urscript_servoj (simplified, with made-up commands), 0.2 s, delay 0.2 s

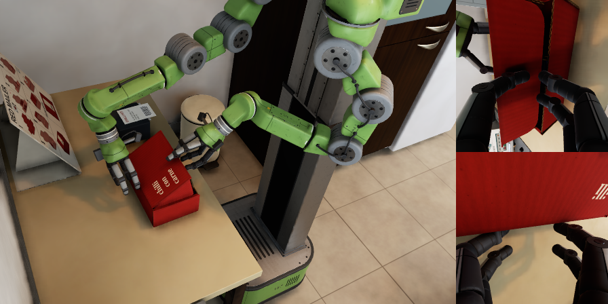R joints -12 28 42 14 60 -107 -50, 580 17 61, -15 42 -90, -3 90 42, 60, tips 18 -38 147, 18 38 147, -18 38 146, -18 -38 147. L joints -44 -47 41 110 -7 -80 69, 409 39 112, 73 -7 -68, -68 -2 -73, 11, tips 18 16 146, 18 -11 144, -18 -73 147, -18 15 146. Torso joints 784. Base. Camera 814 858 1062, -40 -59 -70, -87 47 11
right: servoj([-0.2023, 0.4811, 0.7332, 0.2496, 1.0466, -1.8635, -0.8682])
right: rq_move(134)
right: set_thumb([0.018, -0.038, 0.147])
right: set_index([0.018, 0.038, 0.147])
right: set_middle([-0.018, 0.038, 0.146])
right: set_ring([-0.018, -0.038, 0.147])
left: servoj([-0.7766, -0.8175, 0.7219, 1.9138, -0.1293, -1.3914, 1.2079])
left: rq_move(234)
left: set_thumb([0.018, 0.016, 0.146])
left: set_index([0.018, -0.011, 0.144])
left: set_middle([-0.018, -0.073, 0.147])
left: set_ring([-0.018, 0.015, 0.146])
set_torso([0.784])
set_base([0.000, 0.000, 0.0000])

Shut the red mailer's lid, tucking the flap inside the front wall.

right: servoj([-0.2034, 0.4771, 0.7363, 0.2501, 1.0467, -1.8657, -0.8683])
right: rq_move(133)
right: set_thumb([0.018, -0.037, 0.147])
right: set_index([0.018, 0.039, 0.146])
left: servoj([-0.7555, -0.8049, 0.7386, 1.9037, -0.0918, -1.4184, 1.1833])
left: rq_move(217)
left: set_index([0.018, -0.019, 0.148])
left: set_middle([-0.018, -0.072, 0.147])
left: set_ring([-0.018, 0.014, 0.146])
set_base([0.000, 0.000, -0.0002])
